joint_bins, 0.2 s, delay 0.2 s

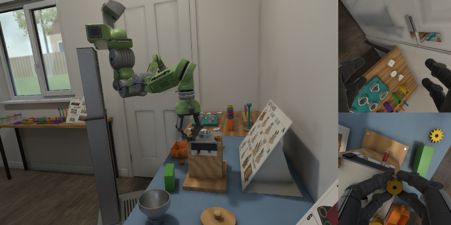R joints 67 17 72 16 133 131 -108, 291 -681 194, 1 -1 -100, -99 12 -2, 6, tips 18 -11 147, 18 11 147, -18 11 146, -18 -11 147. L joints 29 -6 62 90 125 143 -56, 513 429 328, 52 28 -81, 72 38 59, 98, tips 19 57 147, 18 -57 147, -18 -57 147, -18 57 147. Torso joints 743. Base. Camera 49 -1425 466, 21 95 -21, 97 -24 -8

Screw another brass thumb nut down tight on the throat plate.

128 128 128 128 128 128 126 0 128 134 125 128 122 124 128 120 124 128 136 124 128 128 128 128 128 128 128 198 128 128 128 128 128 128 128 128 128 128 128 128 128 128 128 128
